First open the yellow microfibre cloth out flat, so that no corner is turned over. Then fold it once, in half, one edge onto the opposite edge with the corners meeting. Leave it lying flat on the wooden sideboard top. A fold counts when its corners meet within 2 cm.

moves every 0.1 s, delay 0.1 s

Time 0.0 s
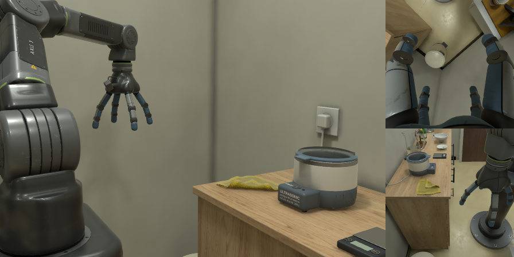C509 R447546548500600500449500586150t500414647i586500647m500586647r414500647e407479466

hold
Ri503500499r497500499
Ri511500495r489500495
Ri517500491r483500491
Ri519500489r481500489
Ri517500489r483500489
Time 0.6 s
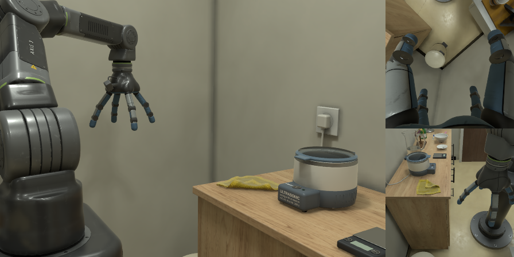C509 R447546548500600500449500586150t500414647i600500640m500586647r400500640e407479466

Ri512500491r488500491
Ri509500493r491500493
hold
Rt500501500
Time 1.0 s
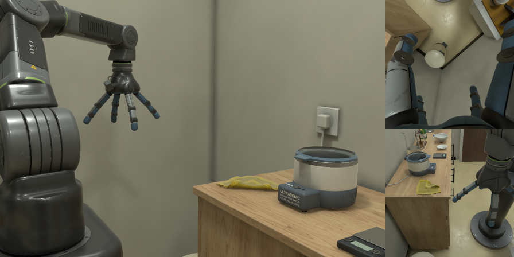C509 R447546548500600500449500586150t500414647i615500629m500586647r385500629e407479466

R506501499t500506500m500494500
R514502497500502500500t500511500m500489500
R529505493500503500500t500512500m500489500
R544507489500505500500t500510500m500490500
R558509486500506500500t500507500m500489500
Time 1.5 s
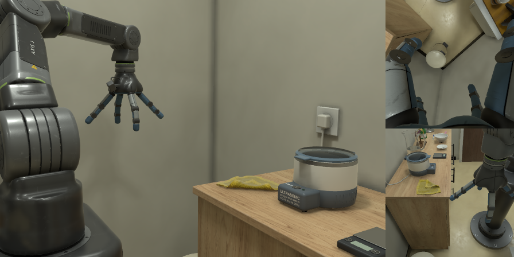C509 R452547547500600500450500587132t500426647i615500629m500575647r385500629e410479467

R566511484500507500500t500505500m500489500
R570512483500508500500t500504500m500489500
R572512483500508500500t500506500m500489500
R573512483500508500500t500507500m500489500
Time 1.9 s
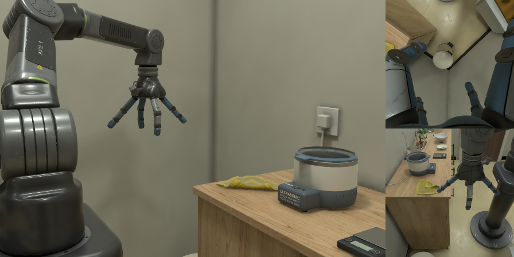C509 R472550543500600500457500590113t500433647i615500629m500562647r385500629e418480472

R573512483500508500500t500508500m500489500
R573512482500508500500t500508500m500489500
R573512482500508499500t500508500m500488500
R573513482500507499500t500508500m500488500
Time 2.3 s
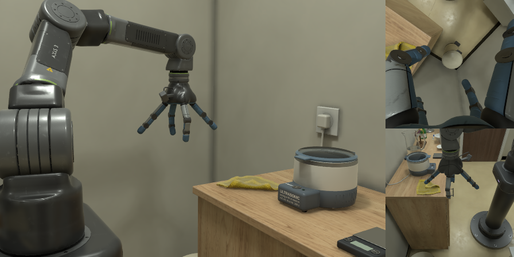C509 R495554539499600500465500594091t500443647i615500629m500549647r385500629e430484477

R572515483500507499500t500507500m500487500
R571518483501506500500t500510500m500487500
R571521483501506500500t500512500m500487500
R569523483t500512499m500487499
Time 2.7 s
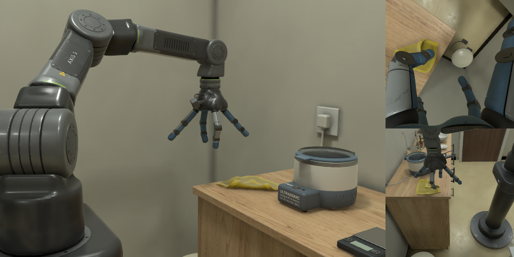C509 R518558534500600500472500596066t500453647i615500629m500535647r385500629e446491481

R566523484500504500500t500513499m500493499
R556521486t500513500m500494500
R543517490500502499500t500512500
R528511493t500506500m500499500
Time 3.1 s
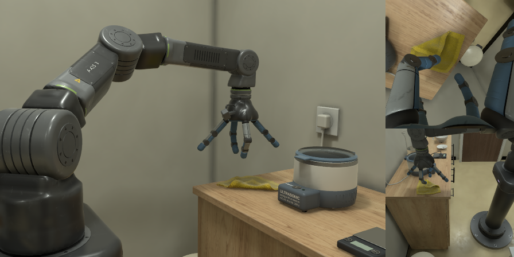C509 R536564530499600500476500597043t500467646i615500629m500526647r385500629e458497482

R517507496501501499500t500508497i498500501m500485494r502500501
Rt500502500i499500500m500499500r501500500
Rt500505498i499500500m500493497r501500500
Rt500512495i496500503m500486492r504500503
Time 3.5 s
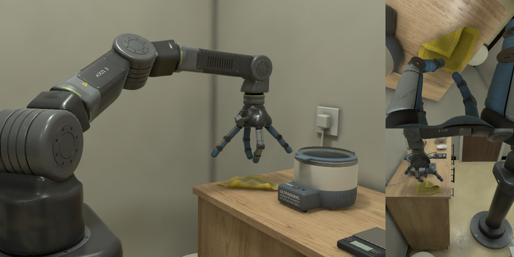C509 R543567528500600500477500597026t500476645i613500630m500518645r387500630e465501481

Rt500499501i502500499m500502501r498500499
Rt500497503i501500500m500508504r499500500
Rt500494504i503500498r497500498
hold
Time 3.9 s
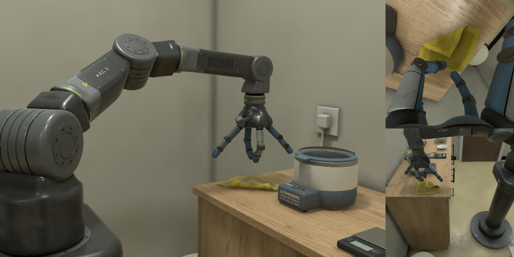C509 R543568528500600500477500597025t500478646i614500630m500519645r386500630e465501481

R500504499
R499510498m500501500
R498519496
R498526495
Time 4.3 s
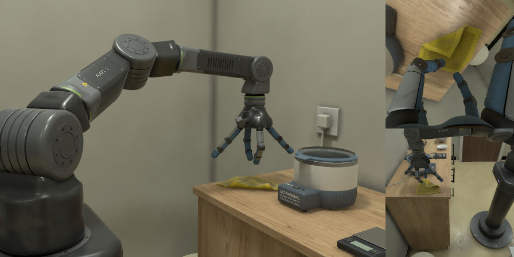C509 R543569528500600500477500597030t500477647i615500629m500522647r385500629e464501482

R498529495
R499528497
R499524498
R500521499
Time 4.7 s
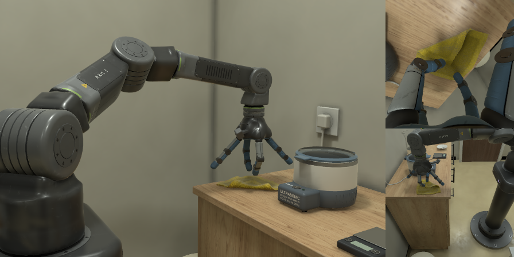C509 R543577527500600500477500597030t500477647i615500629m500523647r385500629e463502483

R500516499
R500510500
R500505500
hold
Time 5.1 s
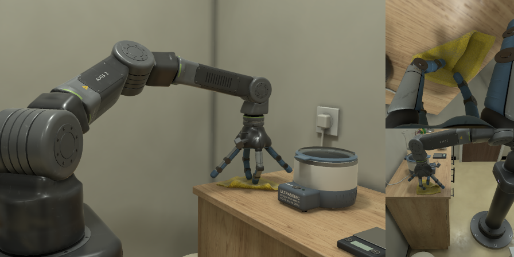C509 R543582527500600500477500597030t500477647i615500629m500523647r385500629e463504484

hold
hold
R500501499t500504500m500496500
R500501497t500505500m500495500
R501500496503500501500t500505500m500495500
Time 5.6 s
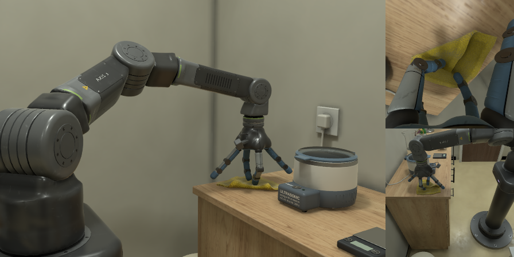C509 R543583526500600500477500597026t500479647i615500629m500521647r385500629e463504484

R501499495507500502500t500505500m500494500
R501499494511500503500t500505500m500494500
R501499494513500503500t500505500m500494500
R502499493514500503500t500505500m500494500
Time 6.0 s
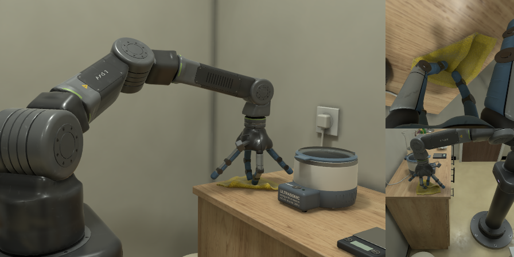C509 R543582525499600506477494597015t500484647i615500629m500516647r385500629e463502483

R502499493515500503500t500505500m500494500
R502500493515500503500t500505500m500494499
R501500494514500503500t500505500m500493499
R501501494512500502500t500505500m500493499
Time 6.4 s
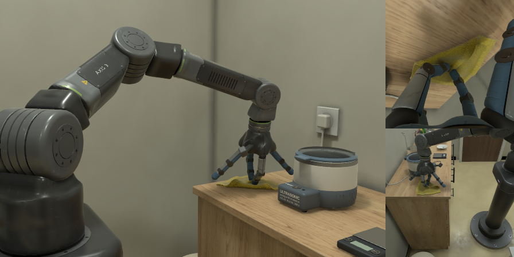C509 R543582523495597523477477595003t500491647i615500629m500510648r385500629e464495478

R501500495510500502500t500506500m500492499
Rt500507499m500496498
Rt500506497m500490495
Rt500510495i498500502m500483492r502500502
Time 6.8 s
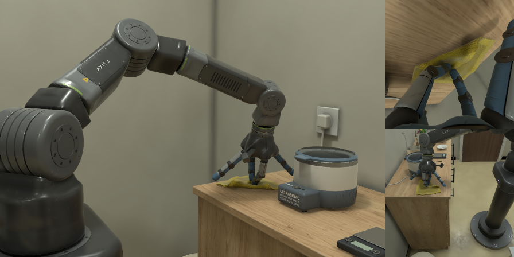C509 R544582522492594532478467592001t500493649i615500629m500511650r385500629e466493476

R500500500t500512493i494500505m500478489r506500505
R501495497500498500500i492500506m500478489r508500506
R501489494500495500500i493500506m500479488r507500506
R502484492500493500500i494500505r506500505
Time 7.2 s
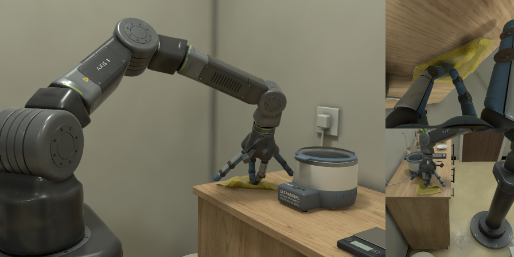C509 R544581522492594533477466591000t500493649i608500634m500509650r392500634e466492476

R502483492500493500500i493500505r507500505
R502487494
R501492496500497500500
Ri496500503r504500503
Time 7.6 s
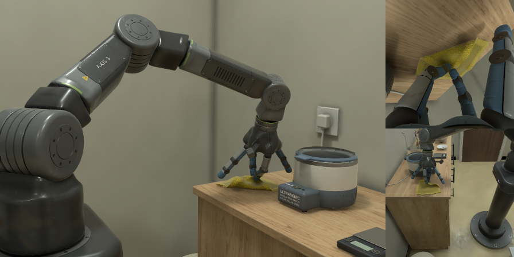C509 R544577520490594532471466590000t500493649i601500640m500509650r399500640e467491474

Ri495500503r505500503
Ri496500502r504500502
Ri500500499r500500499
R500499499i499500500r501500500
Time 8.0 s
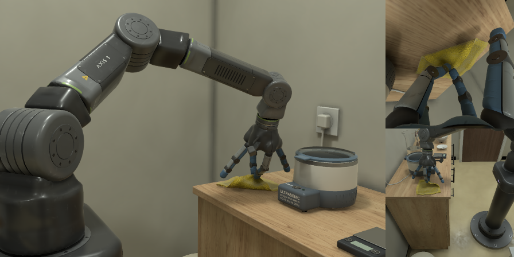C509 R544576519489594532471466589000t500493649i597500643m500509650r403500643e467490474

R499494494500498500500i497500502r503500502
R496489487499495500500i494500503r506500503
R493488476497490499500i496500502
R490492466496487498500r502500501
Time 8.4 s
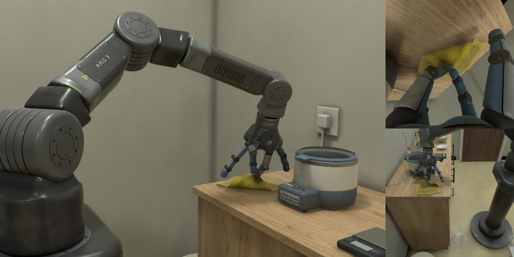C509 R544574517489594531468467589000t500493649i593500644m500509650r407500644e466488473

R488503460495487498500i498500500r502500500
R487514460495490498500i498500501
R489521467495494498500
R492522476r501500500
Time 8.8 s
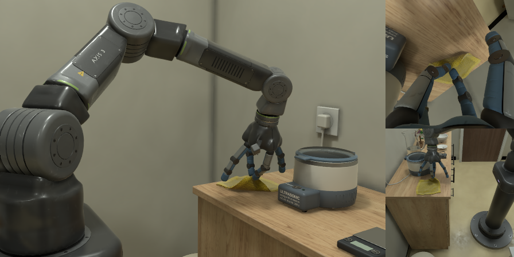C509 R540575505487596525456472585000t500493649i591500645m500509650r410500645e464484471

R495516485i499500500
hold
hold
hold
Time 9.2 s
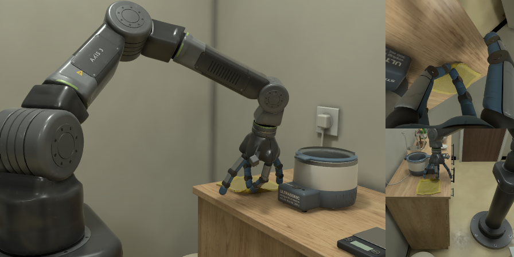C509 R539580500488597523455474585000t500493649i589500645m500509650r411500645e463484471

hold
Rr499500500
Rt500508494i507500497m500486491r493500497
Rt500498497i514500492m500498495r482500490
Rt500491498i519500489m500507497r482500489
Rt500490499m500508498r483500488
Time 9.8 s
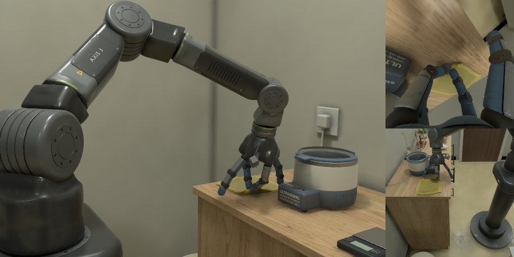C509 R539580500488597523455474585002t500491647i598500641m500509648r400500640e463484471

Rt500491500i512500492m500509499r488500491
Rt500497500i508500494m500505500
hold
Rt500501500m500500501
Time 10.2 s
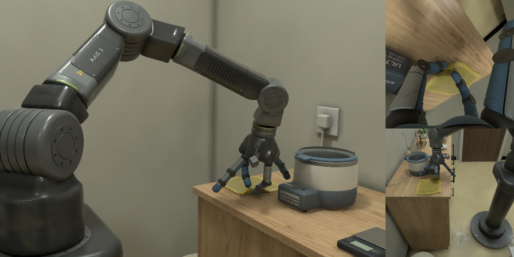C509 R539580500488597523455474585019t500482646i612500632m500517646r386500629e463484471

hold
R500499500
R500492500
R500483502499499500500
R500474512496497498500
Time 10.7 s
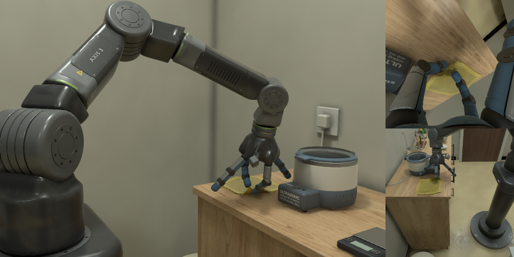C509 R539580500488597523455474585018t500483646i614500629m500517647r385500629e463484471

R500469523492495495500
R500470535487492493500
R501472542485491491500
R501474547485489491500
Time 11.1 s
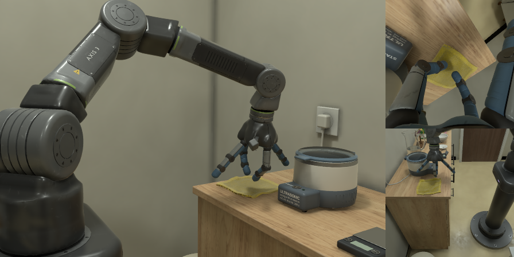C509 R539570507492599514449484584018t500483646i614500629m500517647r385500629e459485474

R501474546487488492500
R501478539492489494500
R500483530496492497500
R501490519498495499500
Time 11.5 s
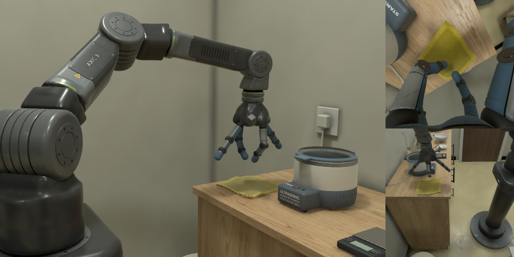C509 R539563520500600501438499579018t500483646i614500629m500517647r385500629e459491478

R500494511500497500500
hold
hold
hold
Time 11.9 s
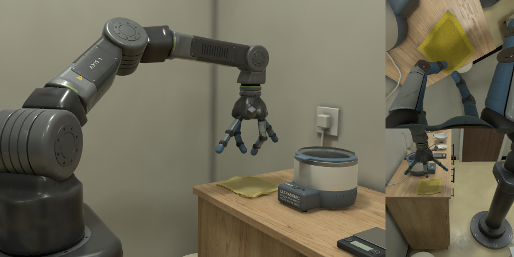C509 R539561524500600500435500576018t500483646i614500629m500517647r385500629e460492478

R500500500500500500500
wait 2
R498506504500501500500t500495500m500506500
R495512508t500494500
R490523515502503501500
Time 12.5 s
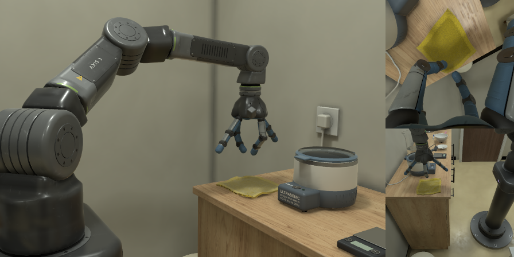C509 R539562525500600500436500577025t500479646i614500629m500520647r385500629e460493479

R486532520502504502500
R484538524503505502500
R483540525503504502500
R486536520502503501500
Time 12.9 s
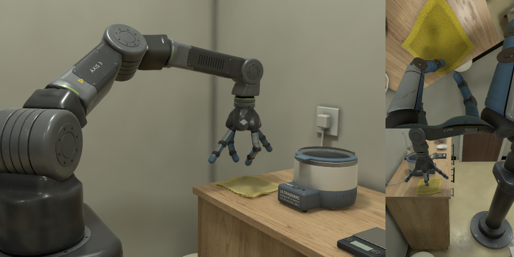C509 R534572531498600503439497579030t500477646i614500629m500523647r385500629e458497482

R490532514502502501500
R495526507501502501500
R497523504500501500500
R496516506497501498500
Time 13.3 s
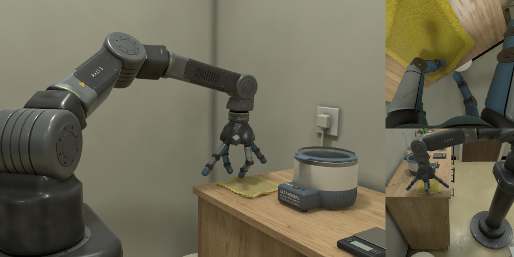C509 R532581534497600504441495581030t500477646i614500629m500523647r385500629e458500483

R493510510494500495500
R491506513489500492500
R490505514485500489500
R491506512482500488500
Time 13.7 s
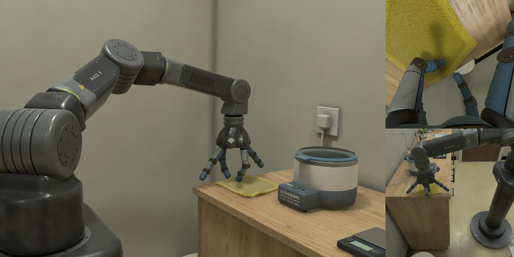C509 R529584537504600495441507581030t500477646i614500629m500523647r385500629e455505487

R491507512481500487500
R493506510482500487500
R493506509484500489500t500501500
R495504506488500492500
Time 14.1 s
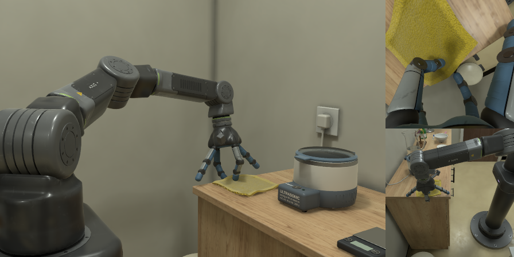C509 R527586540518595476444530577031t500476647i614500629m500523647r385500629e452515490

R497503504492500495500
hold
R500501501
Rt500502500
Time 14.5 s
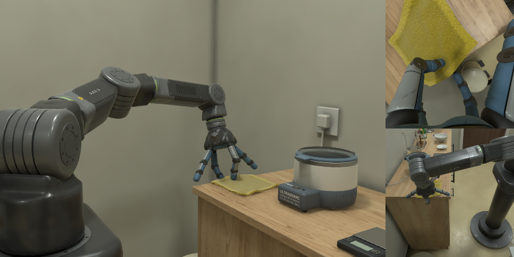C509 R527586541522593470445538575031t500476647i614500629m500523647r385500629e453519491

hold
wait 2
R502498497507500504500t500506500m500494500
R504496495513500509500
R505495493517500512500t500506500
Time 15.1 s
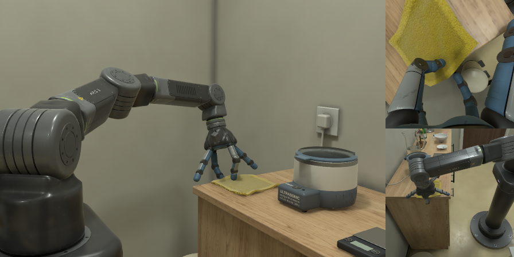C509 R527586541522593470445537575029t500478647i614500629m500522647r385500629e453519491

R505496493518500513500t500507499m500494499
R504497494519500513500t500507499m500494499
R504497494519500513500t500506500
R504498494519500513500t500505500m500495500
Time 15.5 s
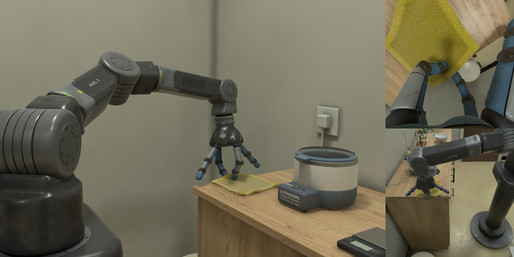C509 R528584539509599487442516580014t500485647i614500629m500515646r385500629e454509488

R504499494518500512500t500505500m500496500
R503500495515500510500t500505500m500496501
R502500497511500507500t500505500m500495500
Rt500505500m500494500
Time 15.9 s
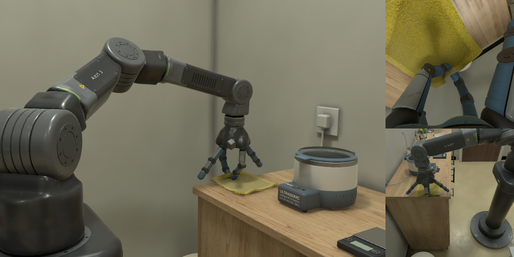C509 R529584538496600505441493581003t500492647i614500629m500511647r385500629e457502485

R501501499504500503500m500492499
R502498497504500503500t500504498m500493497r501500501
R504493494507500505500t500509495i497500503m500487493r503500503e510488490
R506486490510500507500t500513493i494500505m500482490r506500505
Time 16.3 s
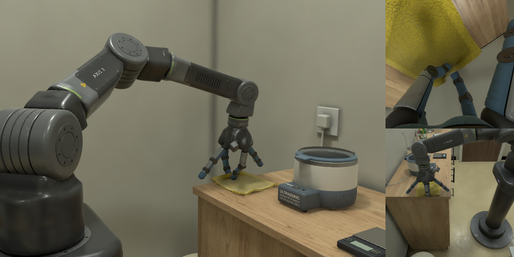C509 R529583537491599512442485580002t500492648i614500629m500510649r385500629e460499482

R509481488512500508500t500514493m500481490r506500505
R508480489512500508500i494500505r506500505
R507484490510500506500i494500505r506500505
R504488493507500505500i494500505r506500505
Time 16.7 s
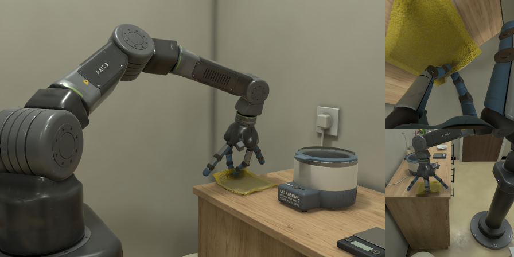C509 R532578535483596523444471577001t500494648i608500635m500511649r391500634e464494478

Ri494500505r507500505
Rm500481489
Ri497500502
Rr502500501
